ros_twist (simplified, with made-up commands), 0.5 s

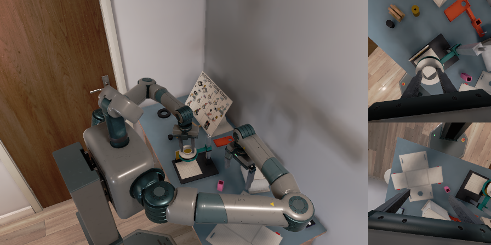R 489 -185 272, 0 0 -100, 0 100 0, 128. L 450 157 166, 6 -1 -100, 71 -70 5, 50. Base. Camera -147 -739 1317, 41 63 -66, 83 -56 -2

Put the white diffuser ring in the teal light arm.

right_twist: {linear: {x: 0.000, y: 0.000, z: 0.000}, angular: {x: 0.00, y: 0.00, z: 0.00}}
right_gripper: {position: 0.128}
left_twist: {linear: {x: 0.003, y: -0.002, z: -0.030}, angular: {x: 0.00, y: 0.00, z: 0.00}}
left_gripper: {position: 0.047}
cmd_vel: {linear: {x: 0.000, y: 0.000}, angular: {z: 0.000}}
